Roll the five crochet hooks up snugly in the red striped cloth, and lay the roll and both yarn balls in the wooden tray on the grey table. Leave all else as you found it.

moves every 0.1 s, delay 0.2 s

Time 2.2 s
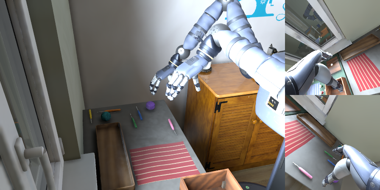C531 R530657528500600500405500468096t515488623i521606624m504606625r487607622l472604602e603550551 L538607437500600500595500532096t515512623i521394624m504394625r487393622l472396602e596574372

hold
R500497500 L500497500
R500491500e500491500 L500491500e500491500
R500483500e499483501 L501483500e500483500
R501477500e500477500 L501477500e500478500
R501473500e503475497 L501473500e501476501
R500474500e503476498 L500474500e501477501
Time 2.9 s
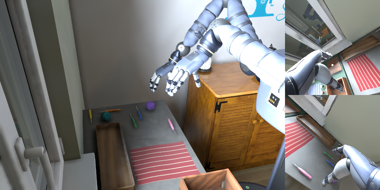C531 R530652528500600500405500468096t515488623i521606624m504606625r487607622l472604602e603546551 L538601437500600500595500532096t515512623i521394624m504394625r487393622l472396602e596570372

R500478500e500479500 L500478500e500479500
R500480500e499480501 L500481500e500480499
R500481500e499480501 L500481500e500480499
R500484500e497482502 L500484500e499481499
R500490499e496488503 L500490500e499487499
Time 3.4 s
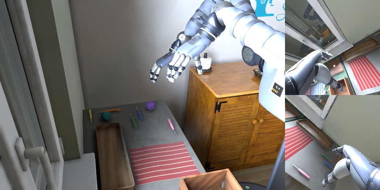C531 R530639529500600500405500468096t515488623i521606624m504606625r487607622l472604602e604533550 L538588437500600500595500532096t515512623i521394624m504394625r487393622l472396602e596557373

hold
R500500500
hold
hold
hold
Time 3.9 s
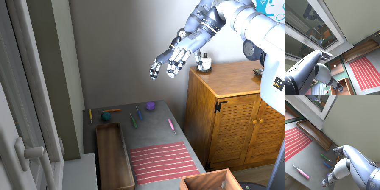C531 R530636528500600500405500468096t515488623i521606624m504606625r487607622l472604602e602528551 L538585437500600500595500532096t515512623i521394624m504394625r487393622l472396602e595552372

hold
R499501500499500501500
R498502500499501502500
R497503500498501504500
R496504499497502506500
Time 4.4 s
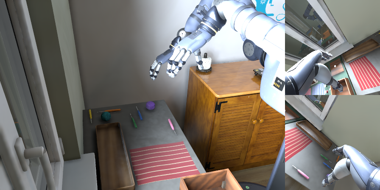C531 R529636528499600499405499468096t515488623i521606624m504606625r487607622l472604602e603529552 L538585437500600500595500532096t515512623i521394624m504394625r487393622l472396602e595552372

R496506499496502506500
R495509498496503507500e505524526
R494511496496503507500e505531529
R495513494497504507500e504535529
R496515492497504506500e503540528
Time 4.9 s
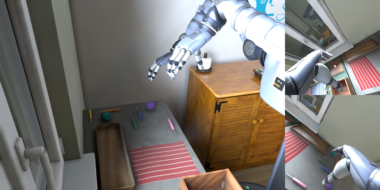C531 R526640527488599493405486473096t515488623i521606624m504606625r487607622l472604602e605537562 L538585437500600500595500532096t515512623i521394624m504394625r487393622l472396602e595552372

R497518488497504505500e500546526
R499520483497504504500e498550523
R501521477498503502500e496553520
R503521472499501500500e493556515
R506521466500499498500e489557509
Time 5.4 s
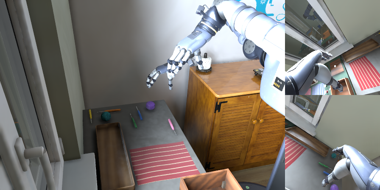C531 R524649521478597489405476481096t515488623i521606624m504606625r487607622l472604602e606560576 L538585437500600500595500532096t515512623i521394624m504394625r487393622l472396602e595552372

R509520460501497496500e485558503
R512518456501495495500
R515514453502492495500
R518510451503490495500e478550485
R520506451503488495500e476543480
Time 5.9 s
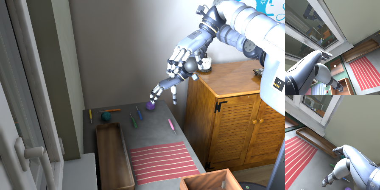C531 R529660500485598489405482476096t515488623i521606624m504606625r487607622l472604602e599591580 L538585437500600500595500532096t515512623i521394624m504394625r487393622l472396602e595552372

R521503452504486495500
R523501455504485495500
R522497460504485496500
R521496465504485497500
R520495470503486498500
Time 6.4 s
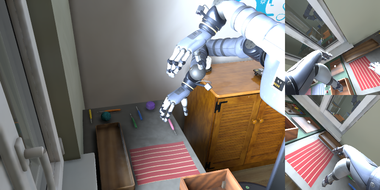C531 R541662475496600493412494452096t515488623i521606624m504606625r487607622l472604602e587614570 L538585437500600500595500532096t515512623i521394624m504394625r487393622l472396602e595552372

R518495476503488499500
R514495481503490499500
R511496486502493499500
R506498492501496500500
R503499497500498500500
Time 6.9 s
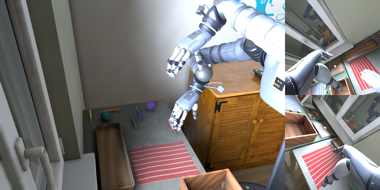C531 R550660461500600499426500433096t515488623i521606624m504606625r487607622l472604602e578624558 L538585437500600500595500532096t515512623i521394624m504394625r487393622l472396602e595552372

hold
hold
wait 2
Li499500500m500510500r500504501
Li497500500m500534493r500524499l501512505
Li495500500m501555471r501558481l505543504
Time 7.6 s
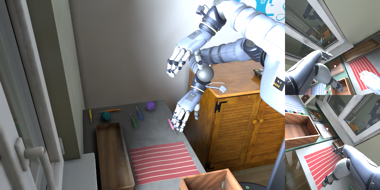C531 R551659460500600500427500431096t515488623i521606624m504606625r487607622l472604602e576624557 L538585437500600500595500532096t515512623i521394624m504394625r487393622l472396602e595552372

Li495500500m502550457r502560455l507563481
Lm502529461r503540449l506551455
Lm501509478r502512466l502523457
Ll500502476
Lm500500494l501500495
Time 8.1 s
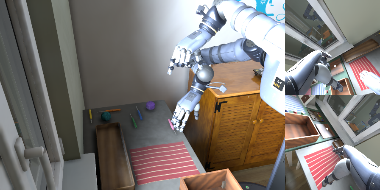C531 R551659460500600500427500431096t515488623i521606624m504606625r487607622l472604602e576624557 L538585437500600500595500532072t515512623i515395624m506456582r490460576l479462576e595552372

Lr500500496l501500496
hold
Lr500500498l500500498
Rm500499500 Lr500500499l500500499
Ri498500500m500488501r500494501l500499500
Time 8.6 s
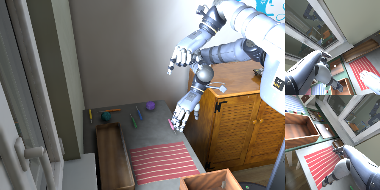C531 R551659460500600500427500431096t515488623i521606624m504606625r487607622l472604602e576624557 L538585437500600500595500532072t515512623i515395624m506456574r490460567l479461560e595552372

Ri496500500m500457488r500467498l502482507
Ri495500500m502442464r502438474l505451500
Rm502455454r502444453l507437475
Ri498500500m502479464r503467451l505454453
Rr502492471l503482460
Rm500498493l500499479
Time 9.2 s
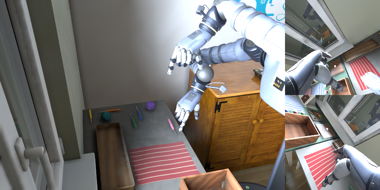C531 R551659460500600500427500431073t515488623i516604624m506547587r490543588l477545593e576624557 L538585437500600500595500532072t515512623i515395624m506456574r490460567l479461560e595552372

Rm500499495l501500496
Rr500501496l501501496
hold
Rr500500498l500500499
Rr500500499l500500499
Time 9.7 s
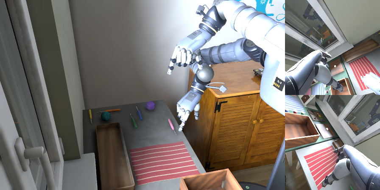C531 R551659460500600500427500431072t515488623i516605624m506544574r490540568l479539561e576624557 L538585437500600500595500532072t515512623i515395624m506456574r490460567l479461560e595552372

Rt500507501i499493501 L503503494500503500500t500493502i500513502
R500499500t500512501i499489501 L509510483500508500500t500488502i500517502
Rt500512501i500488501 L514516470500513500500t500489501i500516501
Rt500513500i500487500 L518521461500518500500t500489500i500511500
Rt500513500i500487500l500500501 L520525455500521500500t500491500i500511500e526526441
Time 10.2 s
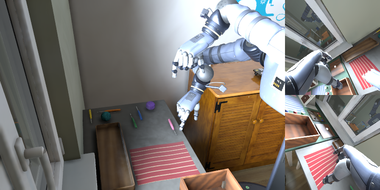C531 R551659460500600500427500431059t515496624i515596625m506543574r490540566l479539559e576624557 L541588432500600500597500524057t515504625i515408626m506456574r490460567l479461560e596554367

Rt500513500i500487500 L523528452501523500500t500490500i500510500e535531439
Rt500513500i500487500 L524528451500524499500t500489500i500504500e542535441
Rt500511500i500488500 L524528450500524499500t500491500i500503500e547536448
Rt500510500i500493500 L524529450500524499500t500500499i500504500e552536454
Rt500508500i500495500 L524529450500524500500t500489499i501518497m500500498r500499498l500500498e556532462
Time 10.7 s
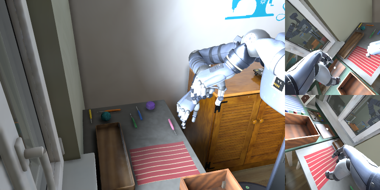C531 R551659460500600500427500431030t515515624i515577625m506543574r490540566l479539560e576624557 L552602407500600500599500483035t515489625i515421626m506456574r490460567l479461560e612569336

Rt500502500i500497500 L524529450500525500500t500497500i500501500m500501500r500500499l500500499
Rt500502500i500497500 L524529450500525500500t500496500i500501500m500500501l501500500
Rt501506499i501492499r500500499l500500499 L524529450500524500500i499491501r500500501l500500501
Rt500502500i500499500 L523529450500524499500t500501500
Rt500508498i500492498 L523529451499525499500
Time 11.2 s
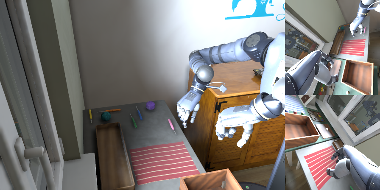C531 R552659460500600500427500431019t515523624i515570625m506543574r490540566l479539560e576624557 L565618380500600500581501441025t515482624i515427625m506457574r490460566l479461559e642586317

Rt499498500i499503500 L522528452499524500500
Rl500500501 L521526455500522500500
L519523460500520500500
Rt500498501 L516520466500518500500
L513516472499515500500
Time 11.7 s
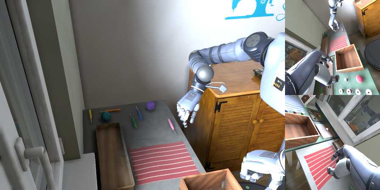C531 R551659460500600500427500431015t515526624i515568625m506543574r490540566l479539559e576624557 L578633354500600501549500413028t515483624i515424625m506456575r490460566l479461560e662594314

L509511480499510500500e502499500
L505505491e500498500
L502501498e499499500
L500500500e498500500
L499500500500500500500e499500500
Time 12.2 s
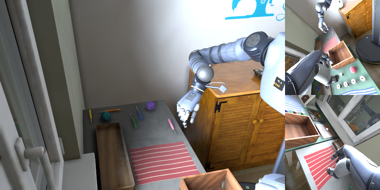C531 R551659460500600500427500431017t515524625i515569625m506543574r490540566l478539560e576624557 L583639344500600500532500405028t515483624i515424625m506456575r490460566l479461560e665594314

Le499500500
hold
B500500498
B499500492
B498500481
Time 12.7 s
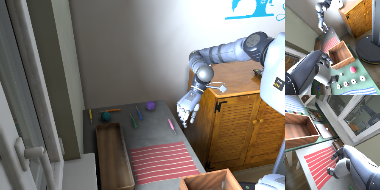C531 R551659460500600500427500431017t515525625i515569625m506543574r490540566l478539560e576624557 L583639344500600500532500405028t515483624i515424625m506456575r490460566l479461560e665594314

B497500470
R500500502 L500499502 B497500460
B496500452
L499500501 B495500444
B494500437
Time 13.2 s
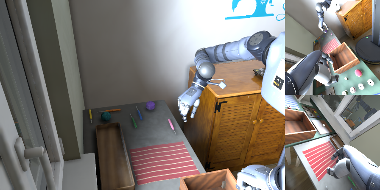C531 R554659472500600500421500439017t515525625i515569625m506543574r490540566l478539560e586624564 L573639353500600500522500403028t515483624i515424625m506456575r490460566l479461560e654594314

L500500501500501500500 B494500431
L500499501 B493500426
R500500501 B493501422
R501500501501500500500 B493501420
B493501420
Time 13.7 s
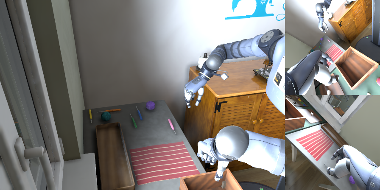C531 R565659499500600500408500461017t515525625i515569625m506543574r490540566l478539560e618624580 L553639380500600500496500400028t515483624i515424625m506456575r490460566l479461560e623595322

B493501421
B493501422
B493501426
B494500431
B494500437
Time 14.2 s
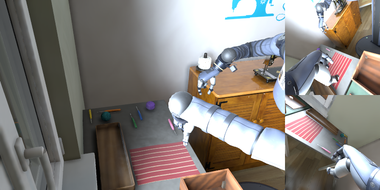C531 R586659528500600500401500490017t515525625i515569625m506543574r490540566l478539560e661624589 L539639417500600500467500406028t515483624i515424625m506456575r490460566l479461560e589595340

B495500444
R499500499 B496500452
L500500499 B497500461
B497500471
B498500481
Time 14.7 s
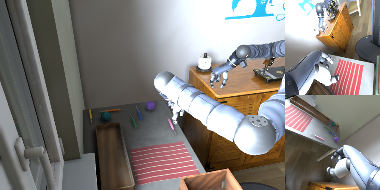C531 R606659543500600500401500511017t515525625i515569625m506543574r490540566l478539560e694624586 L537639445500600500447500415028t515483624i515424625m506456575r490460566l479461560e568595361

L500500498500499500500 B499500491
R499499499 L500500498 B506500496
B518500494
B532500488
B544499482
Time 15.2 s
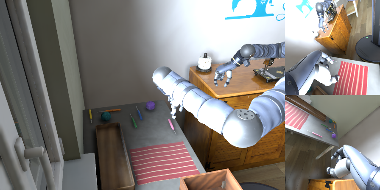C531 R610659547500600501401500517017t515525625i515569625m506543574r490540566l478539560e702624585 L536639452500600500444500417028t515483624i515424625m506456575r490460566l479461560e562594368

B553499478
B559499477
B560499477
R501500500 L500500500 B558499477
R501500500 B551499479
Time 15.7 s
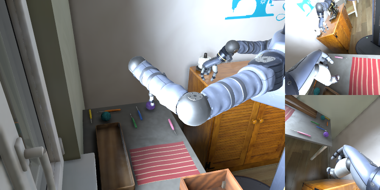C531 R595659567500600500403500524017t515525625i515569625m506543574r490540566l478539560e691624597 L514639478500600500438500422028t515483624i515424625m506456575r490460566l479461560e537594390

B541499483
B529500489
B515500496
B504500502
B501500510
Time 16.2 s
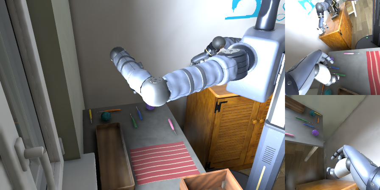C531 R584660586501600500405501530017t515525625i515569625m506543574r490540566l478539560e681624610 L497640502500600500433500426028t515483624i515424625m506456575r490460566l479461560e513595414

B502500522
R498501500 L499501500 B504500532
R497501500500499500500 B506500541
L499500498 B508500549
B509500557
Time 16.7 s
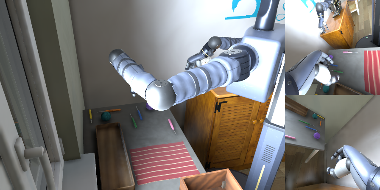C531 R576659582500600500403500523017t515525625i515569625m506543574r490540566l478539560e672625614 L496639493500600500438500421028t515483624i515424625m506456575r490460566l479461560e515594409

B509501564
R499500500 B510501570
B511501574
B512501577
L500500499 B512501579
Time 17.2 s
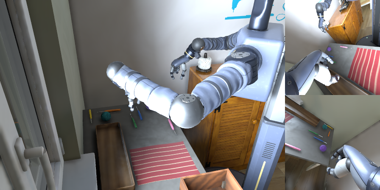C531 R550659569500600500400500499017t515525625i515569625m506543574r490540566l478539560e639625622 L494639462500600500459500409028t515483624i515424625m506456575r490460566l479461560e532594387

B512501580
B512501580
B512501578
B512501575
B511501571
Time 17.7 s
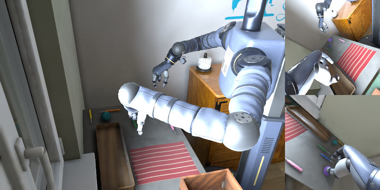C531 R524659543500600501405500469017t515525625i515569625m506543574r490540566l478539560e593625620 L502639425500600500488500401028t515483624i515424625m506456575r490460566l479461560e560594364

B510501566
B509501559
L500500501 B508501552
B506501543
R501500501 B505501534
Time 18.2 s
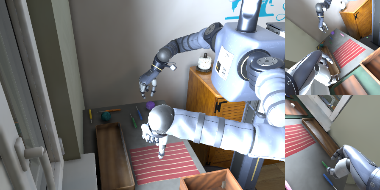C531 R508659517500600501416500446017t515525625i515569625m506543574r490540566l478539560e554625608 L516639397500600500513500401028t515483624i515424625m506456575r490460566l479461560e589594352

B504500525
B502500516
R500500501 L499500502
hold
L500499501
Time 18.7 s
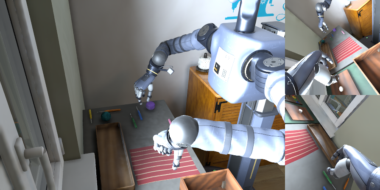C531 R504659506500600501421500438017t515525625i515569625m506543574r490540566l478539560e538625599 L524639387500600500523500403028t515483624i515424625m506456575r490460566l479461560e603594349

hold
R500500500
hold
hold
R499501501
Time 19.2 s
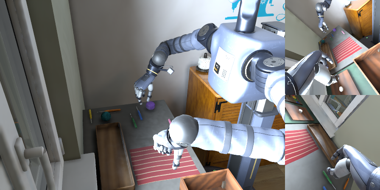C531 R504659506500600501421500438017t515525625i515569625m506543574r490540566l478539560e539624600 L524639387500600500522500403028t515483624i515424625m506456575r490460566l479461560e603595349

R495510507500504500500
R490519514500507500500
R486526519500510500500
R484531522500512500500
R483534524500513500500
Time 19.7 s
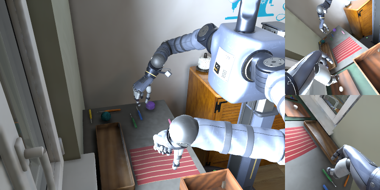C531 R501665510500600501417500444017t515525625i515569625m506543574r490540566l478539560e541625601 L524639387500600500523500403028t515483624i515424625m506456575r490460566l479461560e603595349

R482534525500513500500
R483532523500512501500
R485528520500511501500
R488523517500509500500
R491518513499507500500
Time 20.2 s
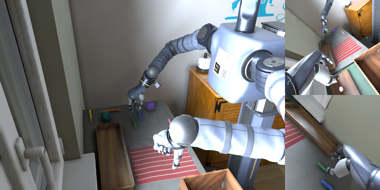C531 R492683523500600500407500464017t515525625i515569625m506543574r490540566l478539560e548626605 L524639387500600500523500403028t515483624i515424625m506456575r490460566l479461560e603595349

R495510507
R498503502
R500500500501501501500
hold
R500500500500500500500
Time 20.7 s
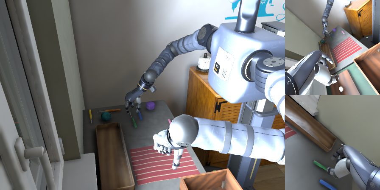C531 R489689527500600500404500472017t515525625i515569625m506543574r490540566l478539560e550628605 L524639387500600500523500403028t515483624i515424625m506456575r490460566l479461560e603595349

R500500500
R500502500
R501510500500501500500
R501520500
R500523500500501500500
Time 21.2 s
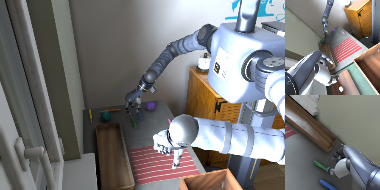C531 R489690527500600500404500473017t515525625i515569625m506543574r490540566l478539560e550629605 L524639387500600500523500403028t515483624i515424625m506456575r490460566l479461560e603595349

R500522500500501500500
R501519500
R501515500e500504497
R500508500
hold
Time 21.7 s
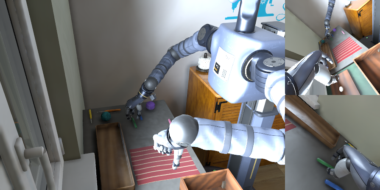C531 R489701527500600500403500474017t515525625i515569625m506543574r490540566l478539560e552634602 L524639387500600500522500403028t515483624i515424625m506456575r490460566l479461560e603595349

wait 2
R500501500
R500503500
R500504500
R500504500
R500505500
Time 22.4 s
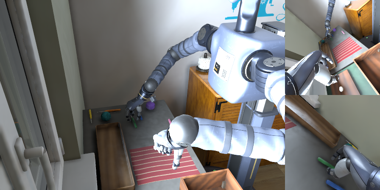C531 R489703527500600500403500474017t515525625i515569625m506543574r490540566l478539560e551634602 L524639387500600500523500403028t515483624i515424625m506456575r490460566l479461560e603594349

R500505500
R500504500
R500504500
R501505500
R501505500
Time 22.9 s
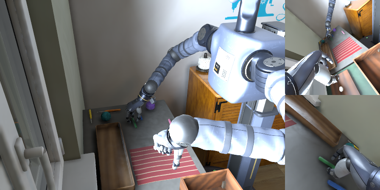C531 R489705527500600500403500474017t515525625i515569625m506543574r490540566l478539560e552635601 L524639387500600500523500403028t515483624i515424625m506456575r490460566l479461560e603594349

R500500500
hold
hold
hold
hold
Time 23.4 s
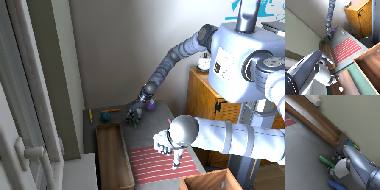C531 R489706527500600500403500474017t515525625i515569625m506543574r490540566l478539560e552636601 L524639387500600500523500403028t515483624i515424625m506456575r490460566l479461560e603595349

hold
Rt501502500i500501501
Rt500506500i500497501
R501501500i500496500
Rt500506500i500494500
Rt500505500i500493500
Rt500505500
Rt500506500i500493500
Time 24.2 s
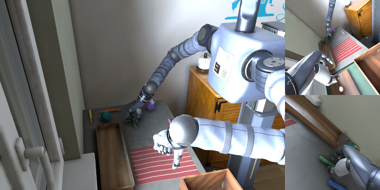C531 R489706527500600500403500474011t515530625i515567626m506543574r490540566l478539560e552636601 L524639387500600500523500403028t515483624i515424625m506456575r490460566l479461560e603594349

Rt500505499i501492499
Rt500501499i501492499
Rt500501499
Rt501506498i501493498l500500499
Rt501512497i501490497m500500497r500500498l501500497
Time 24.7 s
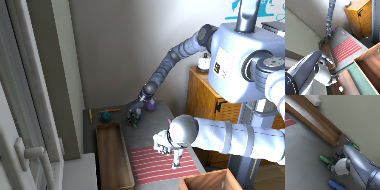C531 R489706527500600500403500474002t515535625i516560626m506543574r490540566l478539560e552636601 L524639387500600500523500403028t515483624i515424625m506456575r490460566l479461560e603595349

Rt501514496i502488496r500500497
R501499501m500500497
R501487501m500500497r500500497l501500497
R500472499m500500497r500500497
R502461493t502512496m500500497
